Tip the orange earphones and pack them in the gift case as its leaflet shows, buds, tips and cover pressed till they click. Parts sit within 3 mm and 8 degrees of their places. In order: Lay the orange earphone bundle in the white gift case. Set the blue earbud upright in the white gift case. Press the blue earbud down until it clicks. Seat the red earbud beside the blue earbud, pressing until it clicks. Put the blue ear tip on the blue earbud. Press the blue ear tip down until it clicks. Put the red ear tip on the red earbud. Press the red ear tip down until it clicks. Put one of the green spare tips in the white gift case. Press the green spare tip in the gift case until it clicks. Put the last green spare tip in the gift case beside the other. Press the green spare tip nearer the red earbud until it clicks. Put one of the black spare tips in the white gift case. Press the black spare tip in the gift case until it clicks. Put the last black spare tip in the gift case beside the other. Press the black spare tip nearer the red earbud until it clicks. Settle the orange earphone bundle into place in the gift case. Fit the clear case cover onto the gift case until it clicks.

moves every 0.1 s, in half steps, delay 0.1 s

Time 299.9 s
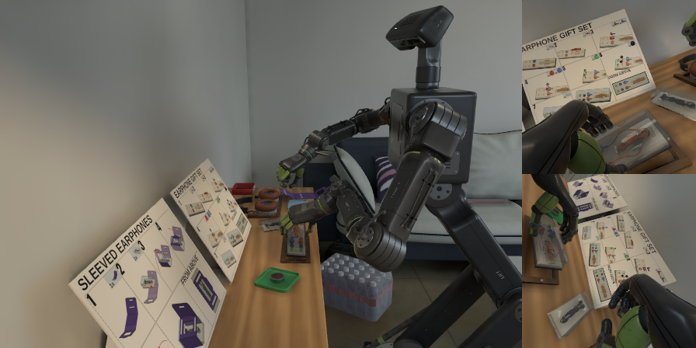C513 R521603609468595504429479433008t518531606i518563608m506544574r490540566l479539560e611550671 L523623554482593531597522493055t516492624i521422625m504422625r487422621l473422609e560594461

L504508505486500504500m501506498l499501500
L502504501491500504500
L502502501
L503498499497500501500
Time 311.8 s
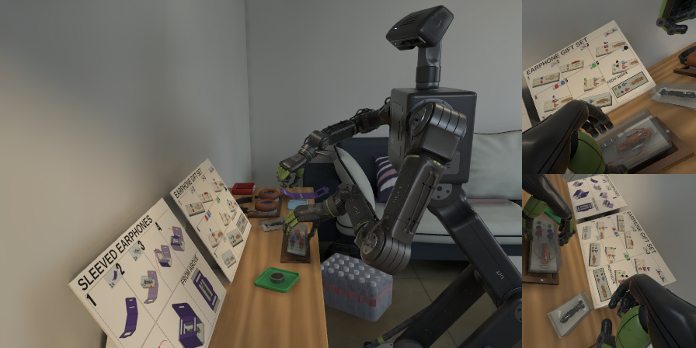C513 R521603609468595504429479433008t518531606i518563608m506544574r490540566l479539560e611550671 L525624554467591524593536489055t516493624i521423625m504423625r487422621l472422609e566598463

hold
L501498498501500498500l501501500
L501498498500500496500
L499498497498500495500
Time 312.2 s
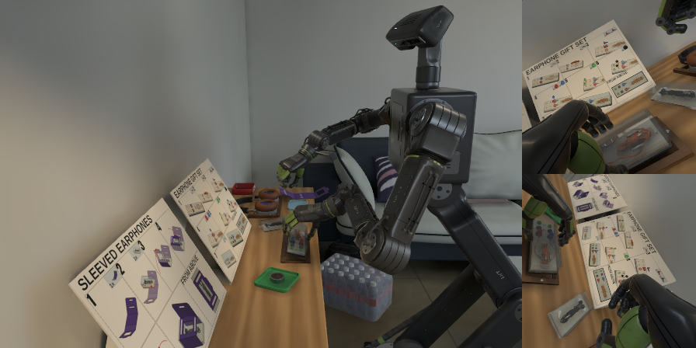C513 R521603609468595504429479433008t518531606i518563608m506544574r490540566l479539560e611550671 L525624555468592524593535489055t516493624i521423625m504423625r487422621l472422609e566598463

L498498499498500495500
L496498498500500496500
L499498497501500494500
L499498497498500495500
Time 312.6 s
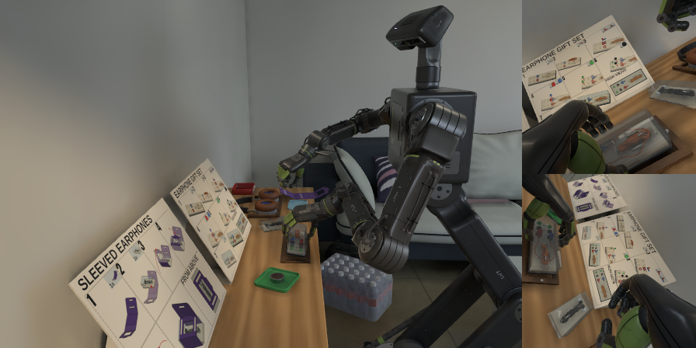C513 R521603609468595504429479433008t518531606i518563608m506544574r490540566l479539560e611550671 L524624555472593523594531489055t516493624i521423625m504423625r487422621l472422609e565597464

L501498498500500496500
hold
L501498498499500497500
hold
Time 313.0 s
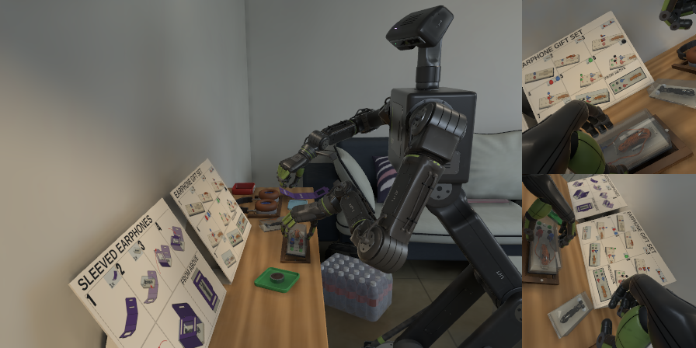C513 R521603609468595504429479433008t518531606i518563608m506544574r490540566l479539560e611550671 L524624555475594523595528489055t516493624i521423625m504423625r487422621l472422609e564597464

hold
hold
hold
L499498497501500498500
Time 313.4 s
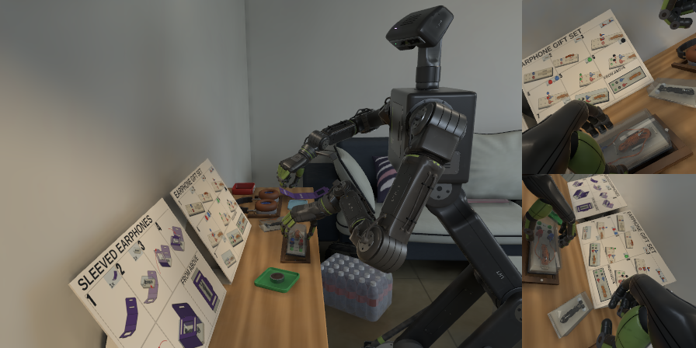C513 R521603609468595504429479433008t518531606i518563608m506544574r490540566l479539560e611550671 L524624555476594523595527488055t516493624i521423625m504423625r487422621l472422609e564597464

L497498496500500496500
L497498496500500496500
L498500499500500496500
L500500500498500495500
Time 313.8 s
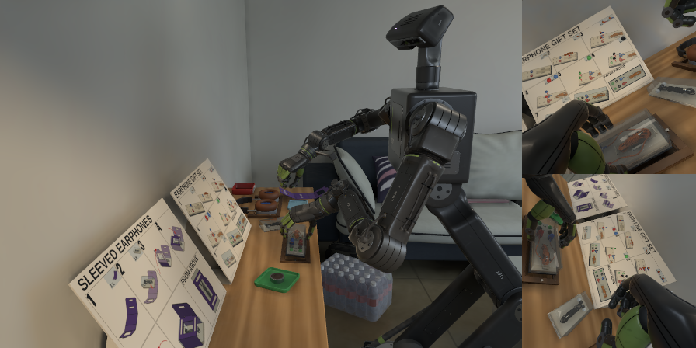C513 R521603609468595504429479433008t518531606i518563608m506544574r490540566l479539560e611550671 L523625555479595523596524489055t516493624i521423625m504423625r487422621l472422609e564597464

L501498498
L501498498499500497500
L501498498
L499496497501500498500
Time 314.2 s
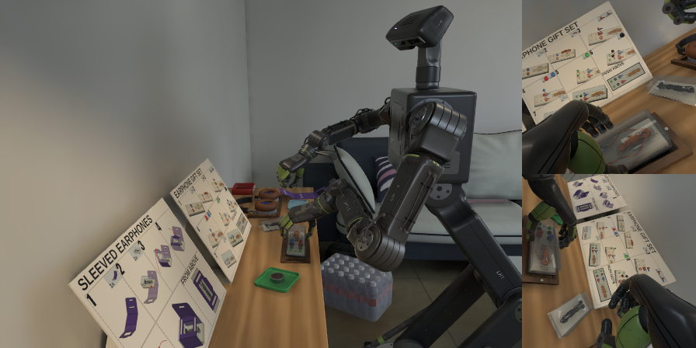C513 R521603609468595504429479433008t518531606i518563608m506544574r490540566l479539560e611550671 L523625555481596522597522488055t516493624i521423625m504423625r487422621l472422609e563597465

hold
L501498498
hold
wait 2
L505492496504500505500t501477497l499500500
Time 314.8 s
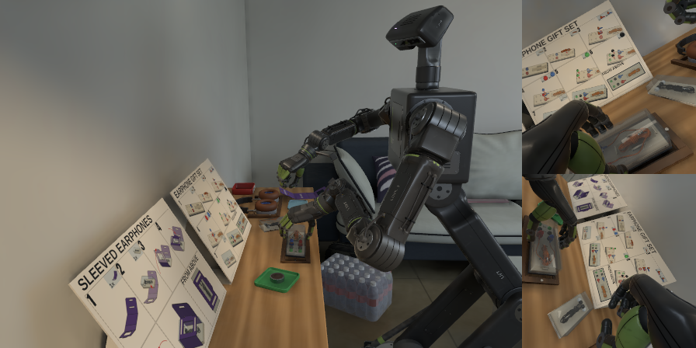C513 R521603609468595504429479433008t518531606i518563608m506544574r490540566l479539560e611550671 L523625555482596522597521488055t516493624i521423625m504423625r487422621l472422609e563597465

L507488495508500511500
L508486493509500516500
L511486492512498520500
L514488492511498522500e520504481
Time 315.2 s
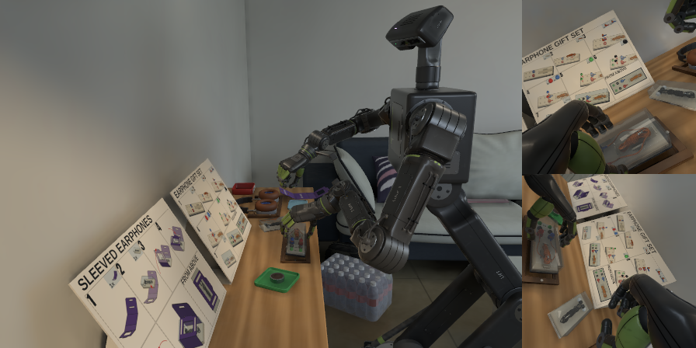C513 R521603609468595504429479433008t518531606i518563608m506544574r490540566l479539560e611550671 L524623554473592527595530490055t516493624i521423625m504423625r487422621l472422609e567598461

L513490493511498522500e516502484
L510490494509498521500
L509492496506500517500
L509496496505500512500
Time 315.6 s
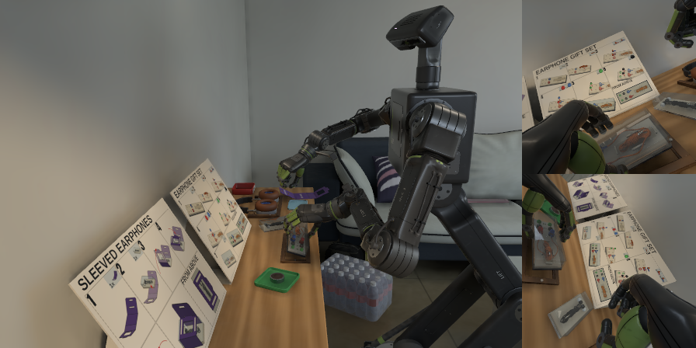C513 R521603609468595504429479433008t518531606i518563608m506544574r490540566l479539560e611550671 L526621553459585533589545494055t516493624i521423625m504423625r487422621l472422609e570598458

L506496497502500508500
hold
hold
hold
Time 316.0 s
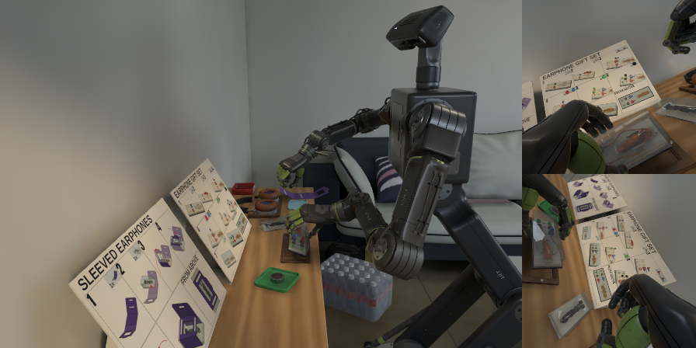C513 R521603609468595504429479433008t518531606i518563608m506544574r490540566l479539560e611550671 L526620553455582535587550495055t516493624i521423625m504423625r487422621l472422609e571599458

L504498497500498504500
L505496498501498507500
L505496498501500510500
L505496498501500510500
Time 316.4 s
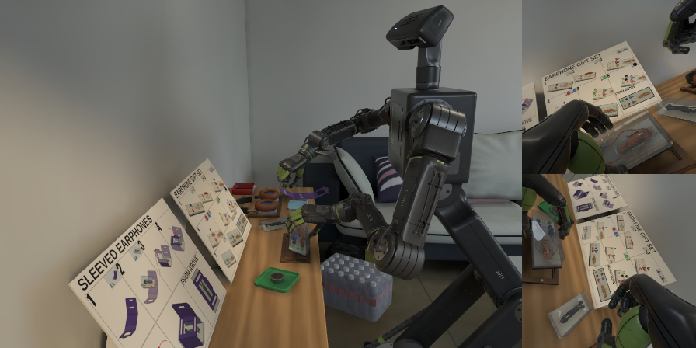C513 R521603609468595504429479433008t518531606i518563608m506544574r490540566l479539560e611550671 L527620553452581534585553495055t516493624i521423625m504423625r487422621l472422609e572599458

hold
hold
hold
hold
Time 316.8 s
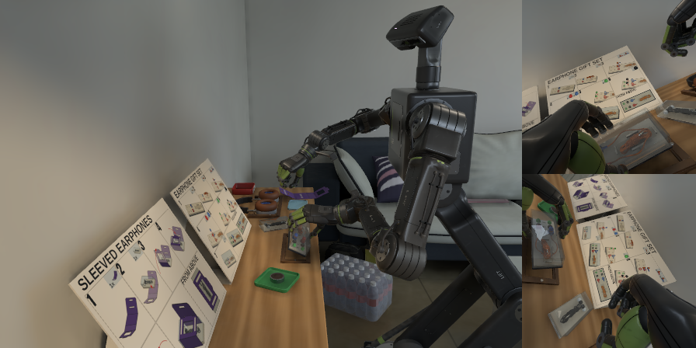C513 R521603609468595504429479433008t518531606i518563608m506544574r490540566l479539560e611550671 L527620553449579535583556496055t516493624i521423625m504423625r487422621l472422609e573600458

L504492497502498508500
L509486496503498515500
L511486497502498517500
L511486497503498520500
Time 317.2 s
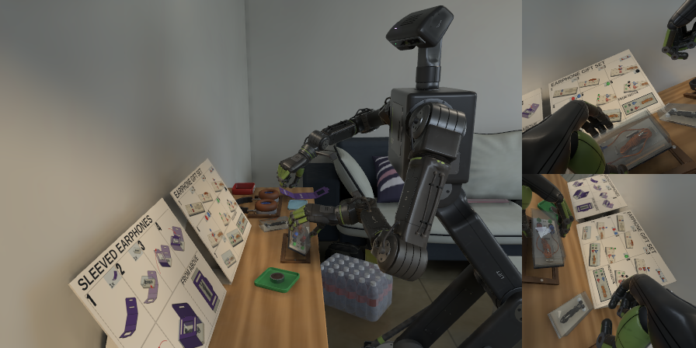C513 R521603609468595504429479433008t518531606i518563608m506544574r490540566l479539560e611550671 L528619553443575535579561497055t516493624i521423625m504423625r487422621l472422609e575600458

L510488499502498517500
L510492499501498514500t499477498l501501500
L506492497501500510500
L504494497502500505500
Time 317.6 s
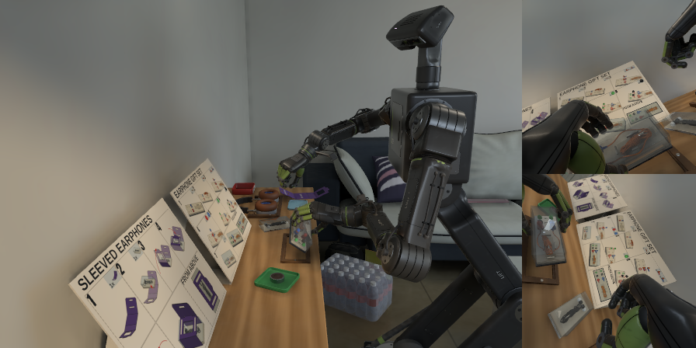C513 R521603609468595504429479433008t518531606i518563608m506544574r490540566l479539560e611550671 L529616553434567535571570499055t516493624i521423625m504423625r487422621l472422609e577601458

hold
hold
hold
L505494496501500510500
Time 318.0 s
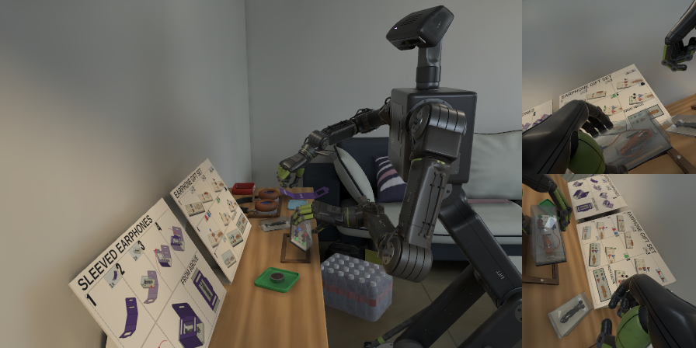C513 R521603609468595504429479433008t518531606i518563608m506544574r490540566l479539560e611550671 L529616553433566535570571499055t516493624i521423625m504423625r487422621l472422609e577601459

L509490496502498517500
L511492497502498517500
L510492499502498513500e497502505
L505494498501500510500t501476498l499500500
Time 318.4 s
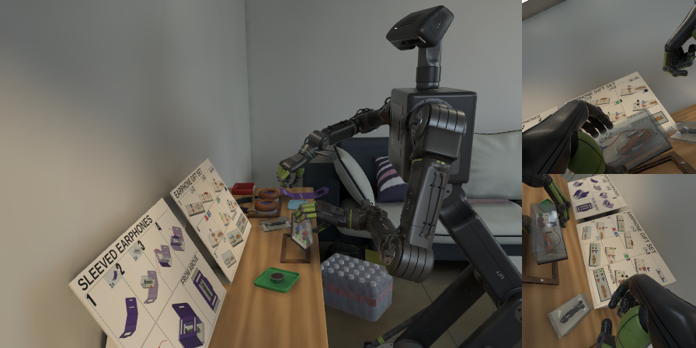C513 R521603609468595504429479433008t518531606i518563608m506544574r490540566l479539560e611550671 L531614553426557535561579501055t516493624i521423625m504423625r487422621l472422609e578602459

L503494499502500505500
L502496496501500503500
L502498496l501501500
hold
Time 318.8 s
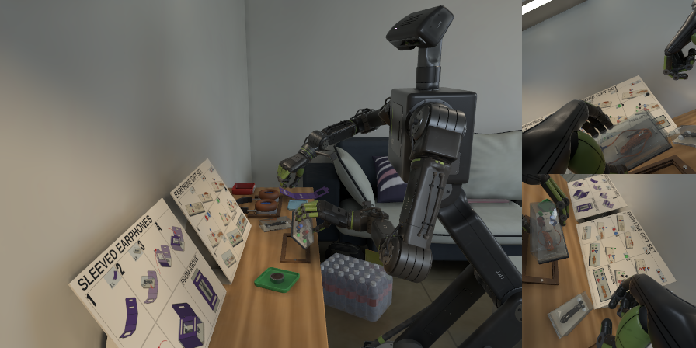C513 R521603609468595504429479433008t518531606i518563608m506544574r490540566l479539560e611550671 L531614553424555535559581501055t516493624i521423625m504423625r487422621l472422609e577602459

hold
L494502499499500490500
L489508499496502477500
L486510497499504470500
L484512496500504466500
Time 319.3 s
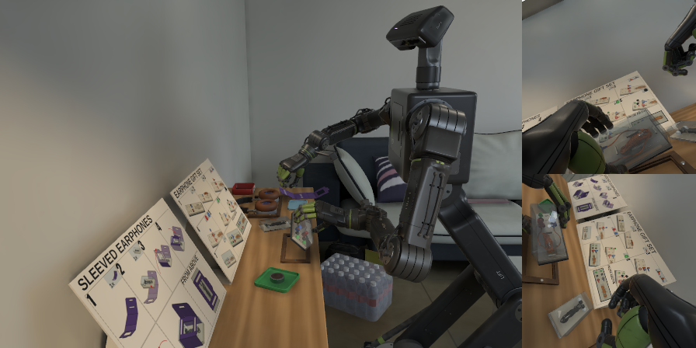C513 R521603609468595504429479433008t518531606i518563608m506544574r490540566l479539560e611550671 L530616553431564535568573499055t516493624i521423625m504423625r487423621l473422609e576601458

L483512498500504466500
L483510498500504466500
L484506496503504465500e474484490
L485500494503506465500
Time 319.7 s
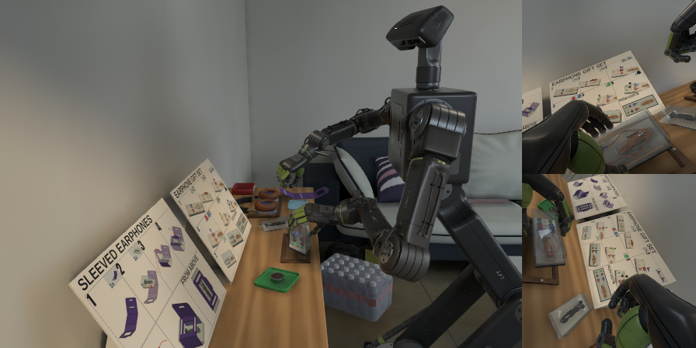C513 R521603609468595504429479433008t518531606i518563608m506544574r490540566l479539560e611550671 L526619553451579537585553498055t516493624i521423625m504423625r487423621l473422609e572599457

L485498494502506467500l499500500
L484498496503506465500
L484498496503506465500
L485498494505508466500r501503499l501501500
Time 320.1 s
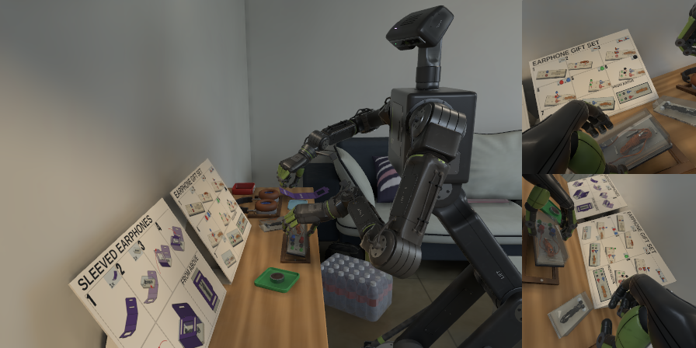C513 R521603609468595504429479433008t518531606i518563608m506544574r490540566l479539560e611550671 L524620552475588541595530495055t516493624i521423625m504423625r487422621l472422609e566594455

L486494492505508466500
L486490492505508466500e460466485
L487488495505508466500
L485486494506508469500
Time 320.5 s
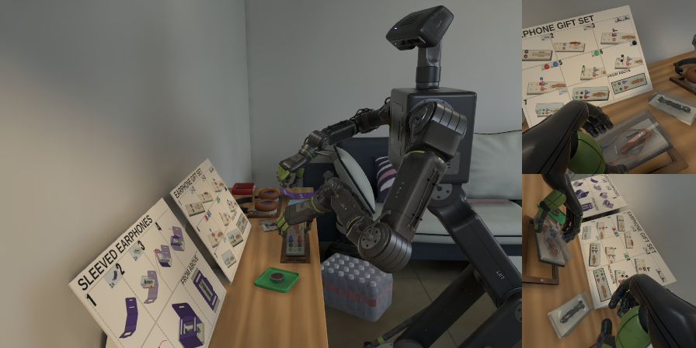C513 R521603609468595504429479433008t518531606i518563608m506544574r490540566l479539560e611550671 L521619552500589545599505489055t516493624i521423625m504423625r488423621l473422609e559588452

L487486495506508472500
L489488494506508476500
L494490494505506482500
L496492495504504489500
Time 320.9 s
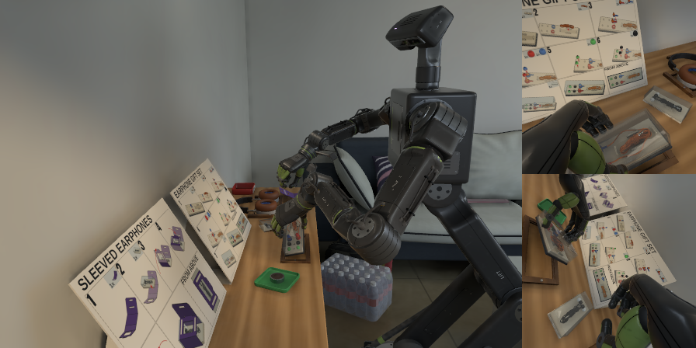C513 R521603609468595504429479433008t518531606i518563608m506544574r490540566l479539560e611550671 L519617551521585548598486483055t516493624i521423625m504423625r488423621l473422609e554583450

L497494496503502495500
hold
Lr500502500l499501500
L503498499
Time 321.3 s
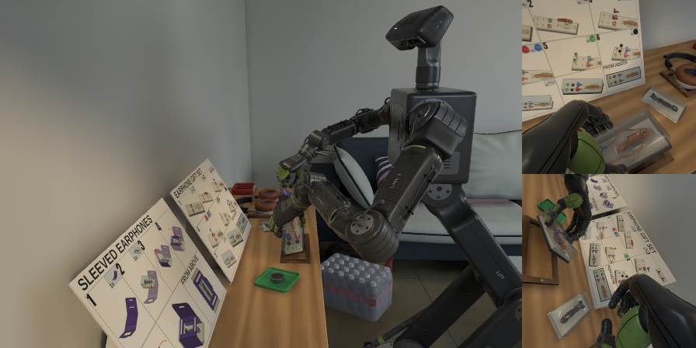C513 R521603609468595504429479433008t518531606i518563608m506544574r490540566l479539560e611550671 L519616551524584549597482482055t516493624i521423625m504423625r488423621l473422609e554582449

hold
hold
L507502499497498510500
L512506500494494519500
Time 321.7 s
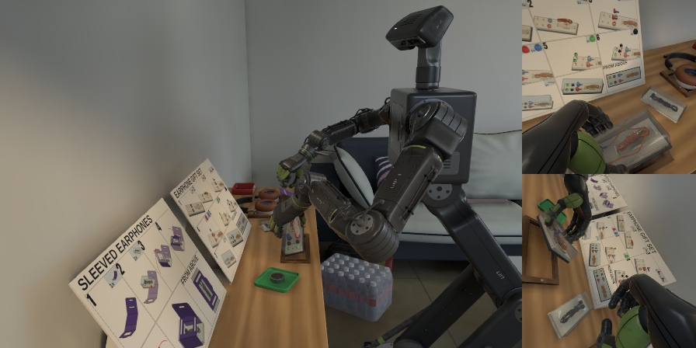C513 R521603609468595504429479433008t518531606i518563608m506544574r490540566l479539560e611550671 L519617551523584549597483482055t516493624i521423625m504423625r488422621l472422609e554583450

L517508502494492527500
L517506502495490529500
L519508503496490532500
L517508502496492532500e528526511
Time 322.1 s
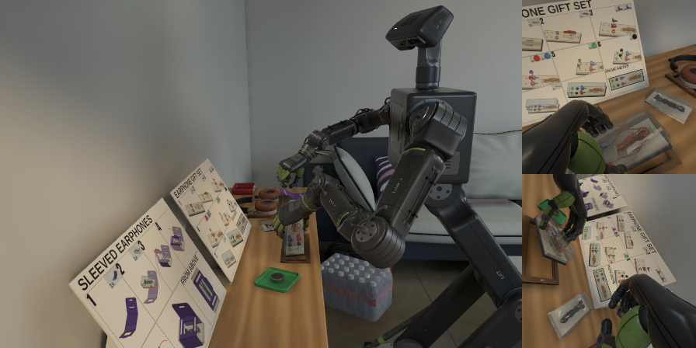C513 R521603609468595504429479433008t518531606i518563608m506544574r490540566l479539560e611550671 L521619551503589546599502489055t516493624i521423625m504423625r488422621l472422609e560589452

L517504502495492529500e526522512
L513498501496492528500e524522511
L513496501498494524500
L511496501497496521500
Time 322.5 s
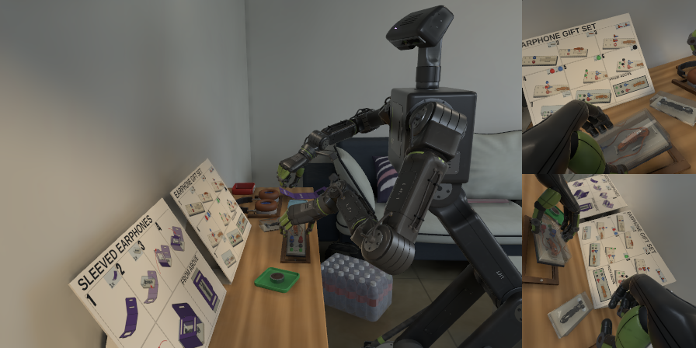C513 R521603609468595504429479433008t518531606i518563608m506544574r490540566l479539560e611550671 L523620552481588543597524494055t516493624i521423625m504423625r488422621l472422609e566594454

L509496500498498517500
L507498499498498512500
L505498498500498509500
L505498498501498507500
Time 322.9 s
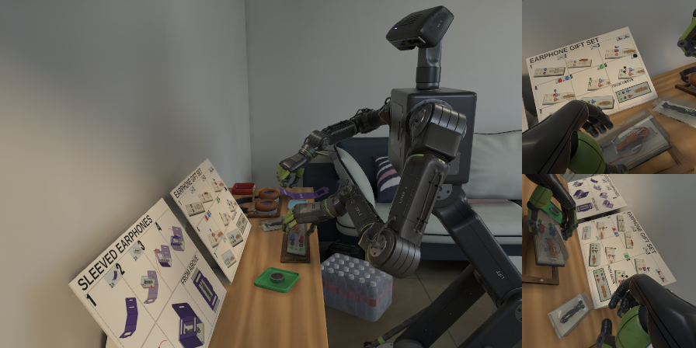C513 R521603609468595504429479433008t518531606i518563608m506544574r490540566l479539560e611550671 L524619552470586541594535495055t516493624i521423625m504423625r488422621l472422609e568596455

L504498497
L502496496502500501500
hold
L501498498
